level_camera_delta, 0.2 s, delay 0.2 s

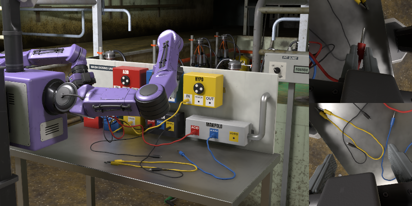R 30 335 1621, -13 98 17, 78 0 63, 94. L -273 391 1765, 27 89 -36, -80 0 -60, 13. Base. Camera 610, 0 22 98, 100 0 0

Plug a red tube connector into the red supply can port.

R500500500500500500500 L444497598497426496487
